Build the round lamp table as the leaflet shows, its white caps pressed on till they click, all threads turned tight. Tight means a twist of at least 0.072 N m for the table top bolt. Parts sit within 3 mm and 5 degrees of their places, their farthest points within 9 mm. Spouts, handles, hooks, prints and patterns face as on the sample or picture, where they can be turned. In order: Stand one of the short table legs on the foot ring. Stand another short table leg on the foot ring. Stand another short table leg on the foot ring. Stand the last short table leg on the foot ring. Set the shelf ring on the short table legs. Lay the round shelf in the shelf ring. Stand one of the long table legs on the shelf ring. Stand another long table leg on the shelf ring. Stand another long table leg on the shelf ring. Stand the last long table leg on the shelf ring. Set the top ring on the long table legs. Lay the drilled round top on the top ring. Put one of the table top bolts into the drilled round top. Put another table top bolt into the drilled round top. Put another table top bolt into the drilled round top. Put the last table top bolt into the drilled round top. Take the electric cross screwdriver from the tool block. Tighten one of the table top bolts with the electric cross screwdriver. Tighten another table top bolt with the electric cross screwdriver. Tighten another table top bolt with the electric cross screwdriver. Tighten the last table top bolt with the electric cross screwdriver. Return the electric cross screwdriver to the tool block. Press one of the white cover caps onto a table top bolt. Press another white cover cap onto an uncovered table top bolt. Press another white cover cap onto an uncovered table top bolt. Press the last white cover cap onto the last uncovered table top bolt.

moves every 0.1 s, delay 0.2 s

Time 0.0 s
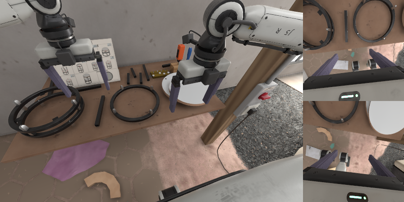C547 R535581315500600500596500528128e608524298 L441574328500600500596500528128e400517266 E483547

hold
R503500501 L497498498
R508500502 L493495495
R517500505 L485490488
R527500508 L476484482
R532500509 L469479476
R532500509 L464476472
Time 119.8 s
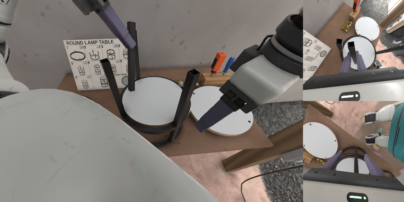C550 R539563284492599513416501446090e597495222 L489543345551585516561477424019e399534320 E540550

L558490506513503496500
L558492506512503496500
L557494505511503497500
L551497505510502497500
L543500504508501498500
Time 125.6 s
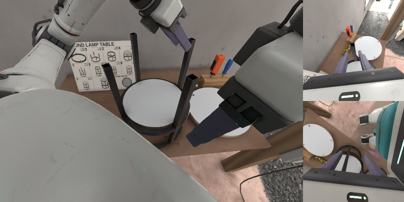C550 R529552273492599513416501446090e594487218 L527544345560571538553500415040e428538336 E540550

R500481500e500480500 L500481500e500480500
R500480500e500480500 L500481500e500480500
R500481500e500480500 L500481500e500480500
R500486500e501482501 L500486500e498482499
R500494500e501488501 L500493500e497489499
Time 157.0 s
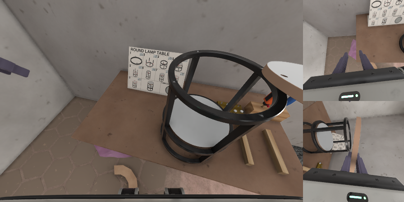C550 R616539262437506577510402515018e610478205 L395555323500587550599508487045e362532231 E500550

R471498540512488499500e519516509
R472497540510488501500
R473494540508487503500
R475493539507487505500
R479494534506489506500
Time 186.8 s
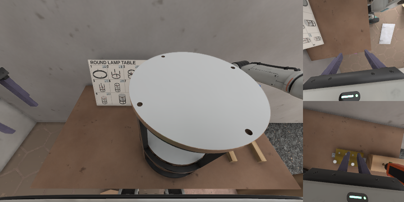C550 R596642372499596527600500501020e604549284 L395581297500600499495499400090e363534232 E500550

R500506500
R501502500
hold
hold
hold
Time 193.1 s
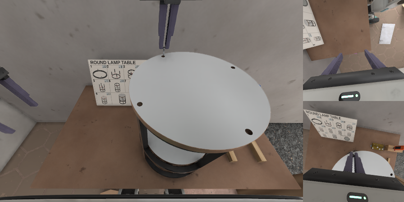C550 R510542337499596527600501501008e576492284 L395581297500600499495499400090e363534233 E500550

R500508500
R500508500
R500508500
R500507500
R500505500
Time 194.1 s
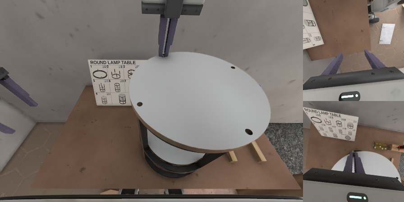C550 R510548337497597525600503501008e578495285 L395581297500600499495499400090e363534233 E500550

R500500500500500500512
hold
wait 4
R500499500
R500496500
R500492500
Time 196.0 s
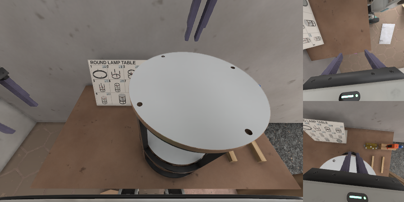C550 R538542347500597525600502492020e591496281 L395581297500600499495499400090e363534232 E500550

R543538516500505500500e525521497
R542540515501505500500e523521496
R541541515501504499500e520520496
R540541515500504499500
R539542515500504499500
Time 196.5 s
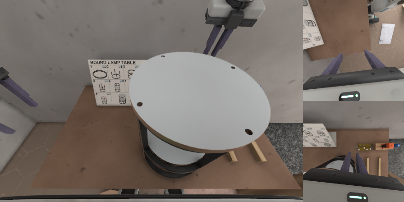C550 R562563356503597526599502483020e605507279 L395581297500600499495499400090e363534232 E500550

R538543514501504499500
R536544513501504500500
R535546513501504500500e508519499
R533548512501504499500
R530549511501503499500
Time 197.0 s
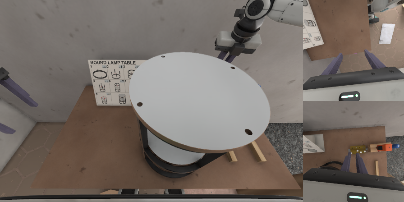C550 R582587363505597526597501476020e611519278 L395581297500600499495499400090e363534232 E500550

R528550510500503500500
R527551510500503500500
R526552510501503499500e495522506
R524552509
R520550508501502500500
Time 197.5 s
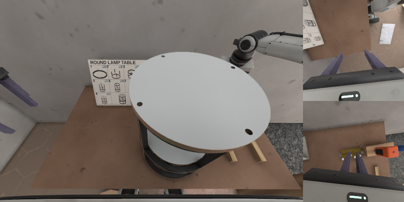C550 R598615369508596525595500470020e610532281 L395581297500600499495499400090e363534232 E500550

R516549506501502500500
R511544504
R505538503
R501529502
R500521500
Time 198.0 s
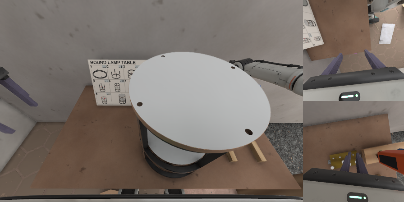C550 R606640372508596526595500468020e604547285 L395581297500600499495499400090e363534232 E500550

R500513500
R500507500
hold
hold
R500500501
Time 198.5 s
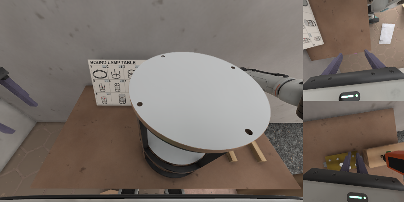C550 R606647372509596526595500468020e602552285 L395581297500600499495499400090e363534232 E500550

hold
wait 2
R500502499
R500505499500501500500
R500508500
R499508500
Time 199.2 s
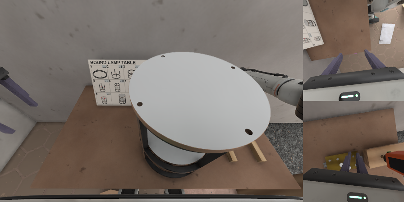C550 R606648372509596526595500468020e601552285 L395581297500600499495499400090e363534233 E500550

R500507500
R500504500500500500480
hold
R500500500
hold
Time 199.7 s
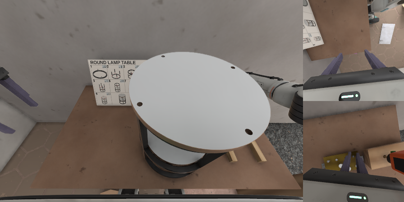C550 R606651372509596526594500467020e599554286 L395581297500600499495499400090e363534232 E500550

hold
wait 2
R500497500
R500492500e503491501
R500484500
R500476499
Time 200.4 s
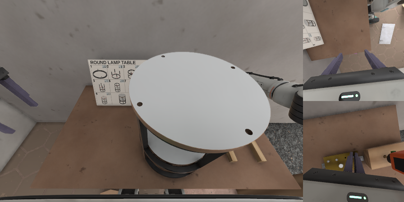C550 R606650372509596526594500467007e600553286 L395581297500600499495499400090e363534232 E500550

R500467499
R498460498
R495454494
R492452490499501500500e516468490
R487450485499502500500
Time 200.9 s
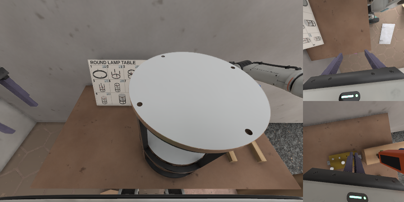C550 R605633371509596526594500467007e608541282 L395581297500600499495499400090e363534232 E500550

R483449480
R482449478499502500500
R481449478499502501500
R480449477499502501500e508474486
R481449477499502500500
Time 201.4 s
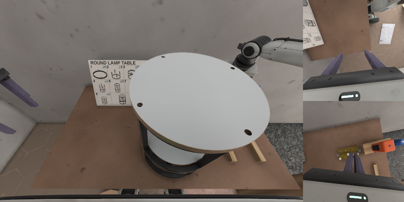C550 R597606361510596526593500464007e617526274 L395582297500600499495499400090e363534232 E500550

R480449477499503500500
R480450477
R480450477499502500500
R479449477499503500500e497478493
R478449477e494476495
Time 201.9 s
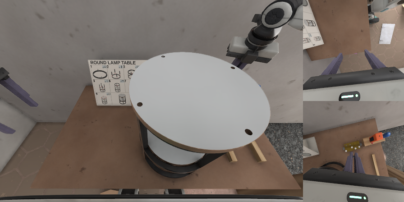C550 R587578349511596526592500461007e619514268 L395581297500600499495499400090e363534232 E500550

R479450477499502500500e493478496
R479451476499503500500e492478496
R477452474500503500500e490478496
R474458471500503500500e490478496
R473466469499503500500e490480496
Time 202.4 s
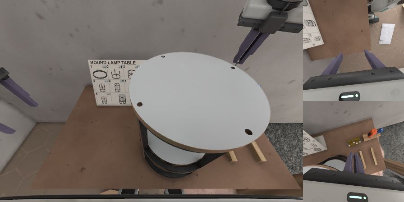C550 R575550336512596525590500456007e615502265 L395581297500600499495499400090e363534232 E500550

R475480472499503501500
R479494477
R487505485499501500500
R493510492
R497509498
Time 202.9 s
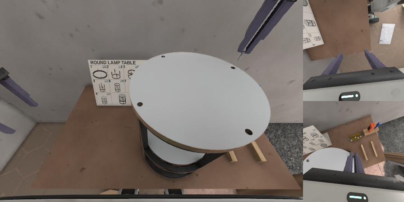C550 R562538322513596524588500452007e612495263 L395581297500600499495499400090e363534233 E500550

R500505500
R501503501
hold
R500500500
hold
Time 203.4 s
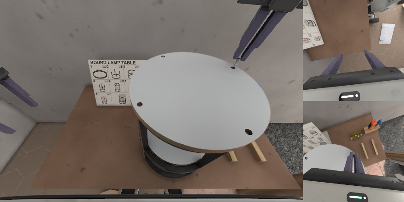C550 R561542320513596524588500452007e612496264 L395581297500600499495499400090e363534232 E500550

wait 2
R500501500501500501500
R500502500501500503500
R500505500500500503500
R499507500500500502500
R499508501
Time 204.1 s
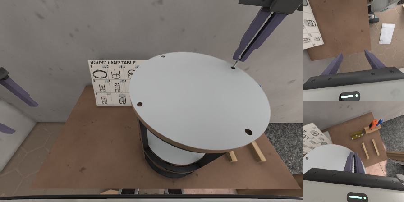C550 R561543320511596524587503452007e614498263 L395581297500600499495499400090e363534233 E500550

R500507500
R501508500
R500508500
R500506500
R500503500
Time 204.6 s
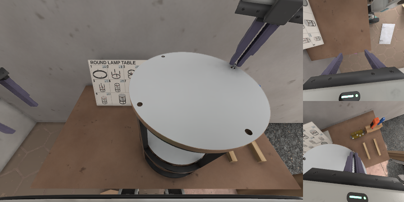C550 R561547320510596525587503452007e615500263 L395581297500600499495499400090e363534232 E500550

hold
R500501500
hold
hold
R500500500500500500513
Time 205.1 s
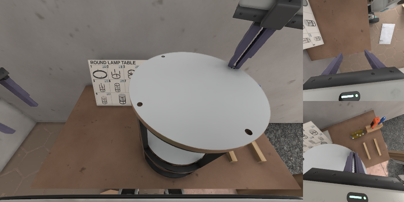C550 R561548320510596525587503451007e615500263 L395581297500600499495499400090e363534232 E500550

hold
hold
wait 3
R500499500
R500496500
R500492500
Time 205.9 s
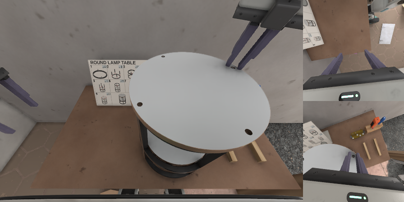C550 R561548320510596525587503451020e615500263 L395581297500600499495499400090e363534232 E500550

R501486502500499500500
R502482506500498500500e496493499
R507487514499495500500e497495500
R512497522499492500500
R516514530500489500500
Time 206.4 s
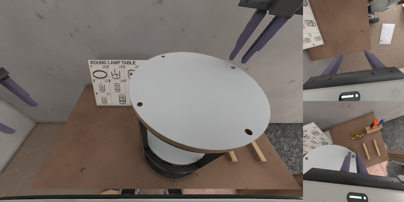C550 R562541322509596525589503454020e614498263 L395581297500600499495499400090e363534233 E500550

R518529534500487499500
R518541532500487499500
R515548528500489500500
R514552525501490500500e507522504
R513553524501491500500e505520504
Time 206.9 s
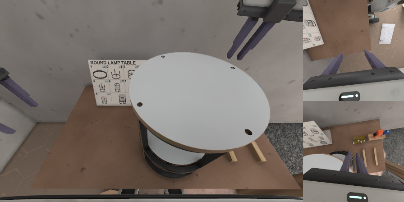C550 R571555338504597524596502474020e617508267 L395581297500600499495499400090e363534232 E500550

R511553522501491500500e503520506
R511554522501491500500
R511554521501492499500
R511554521501492499500
R510554521501492500500
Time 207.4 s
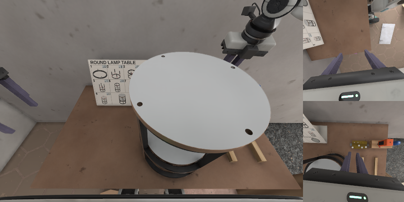C550 R578584351500597525600502491020e618519271 L395581297500600500495499400090e363534233 E500550

R510554521501492500500e493522512
R509554520502493500500e491522513
R508554520502493500500e489523513
R508555519501493499500
R508555519501493499500
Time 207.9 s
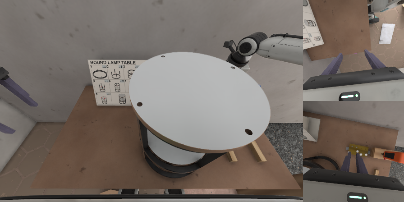C550 R583614362497597526600502506020e613532278 L395581297500600499495499400090e363534232 E500550

R507551518502494500500
R505545515502495500500
R503534510501496500500
R501524506501498500500
R500514503
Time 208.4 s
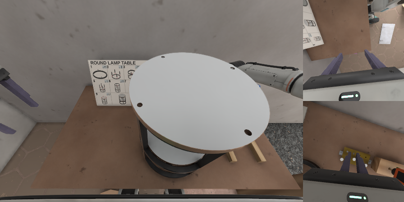C550 R587642371495596527598500518020e603549285 L395582297500600499495499400090e363534232 E500550

R500507502
R500502501
hold
hold
R500500500
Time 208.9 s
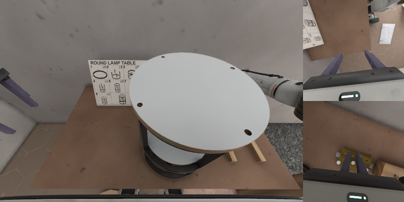C550 R588647372495596527598500518020e601552285 L395582297500600499495499400090e363534232 E500550

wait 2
R500503500
R500505500
R499508500
R499509499
R500507500
R500504501500500500480
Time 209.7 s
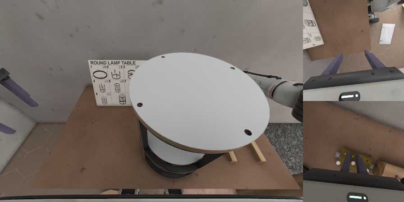C550 R588650372495596527598500518020e600554286 L395582297500600499495499400090e363534232 E500550

R499502500
hold
hold
hold
hold
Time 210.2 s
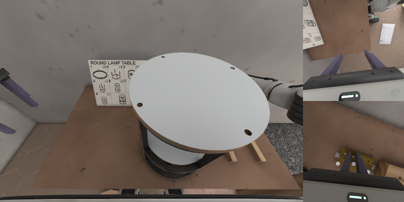C550 R587652372495596527598500518008e599555286 L395582297500600499495499400090e363534232 E500550

hold
R500497500
R500493500
R500485500500499500500e506488501
R499476500e509481500
R498465498499497499500
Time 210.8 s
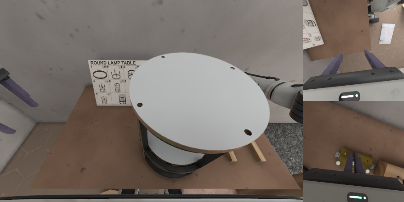C550 R587648372495596527598500519007e601552286 L395581297500600499495499400090e363534232 E500550

R497457496499495499500
R495451495499492500500
R493447494498490500500
R492445493498489499500e508472495 Le500500499
R491444493498488499500
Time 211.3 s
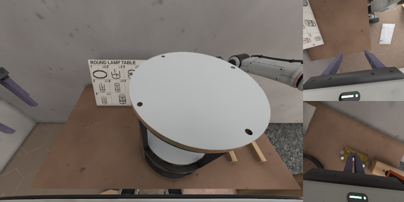C550 R585624370493596525595499530007e608539282 L395581297500600499495499400090e363534233 E500550

R491444492498488499500
R491445492499489499500
R490445493499489500500e500477497
R491445493498488500500e496476499
R490444492499488499500e495476499
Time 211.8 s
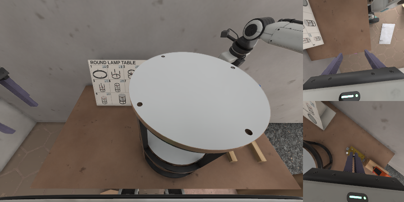C550 R580593366489597522587498550007e611525280 L395581297500600499495499400090e363534233 E500550

R489445491499489499500
R487446489499489500500
R484448487499488500500
R481451483499487499500
R476454480499487500500e491478498
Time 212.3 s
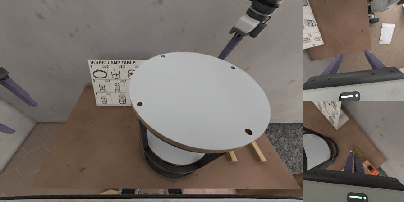C550 R574563360486597517573499568007e608514279 L395581297500600499495499400090e363534232 E500550

R472458475499487500500e493479496
R469463472499487500500e495482494
R465470468499487501500
R462475466499487501500
R460481464500487501500
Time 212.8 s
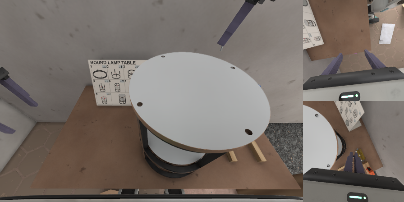C550 R558542346482598513554499584007e605504277 L395581297500600499495499400090e363534233 E500550

R459486463500488501500
R459489462499489501500e495490497
R458492461499489501500
R457495461499489502500
R457496461499489502500
